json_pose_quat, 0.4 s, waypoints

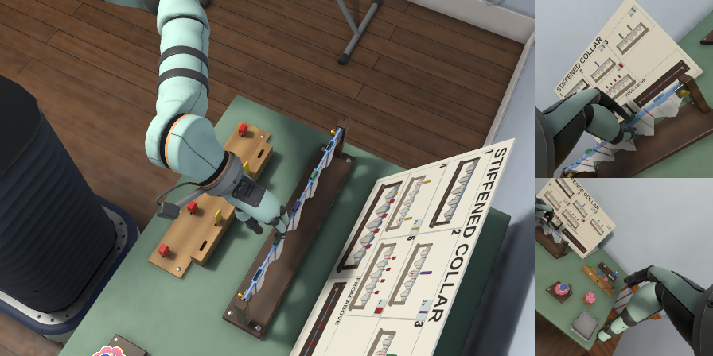R 466 -288 383, 0 0 -100, 100 0 0, 81, tips 13 -10 103, 18 89 104, 3 90 105. L 672 87 134, 18 -1 -98, -98 -13 -17, 9, tips 13 -25 104, 13 -55 105, 6 -37 61. Camera 819 -183 904, -22 40 -89, 88 48 0
{"right": {"position": [0.466, -0.288, 0.383], "rotation": [0.001, -0.707, -0.707, 0.000], "gripper": 0.081, "thumb": [0.013, -0.010, 0.103], "index": [0.018, 0.089, 0.104], "middle": [0.003, 0.090, 0.105]}, "left": {"position": [0.672, 0.087, 0.134], "rotation": [0.056, -0.748, 0.658, -0.069], "gripper": 0.009, "thumb": [0.013, -0.025, 0.104], "index": [0.013, -0.055, 0.105], "middle": [0.006, -0.037, 0.061]}}

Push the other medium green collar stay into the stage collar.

{"right": {"position": [0.469, -0.288, 0.382], "rotation": [0.002, -0.708, -0.707, 0.000]}, "left": {"position": [0.671, 0.087, 0.137], "rotation": [0.049, -0.749, 0.658, -0.061], "gripper": 0.007, "index": [0.013, -0.052, 0.106], "middle": [0.006, -0.036, 0.063]}}
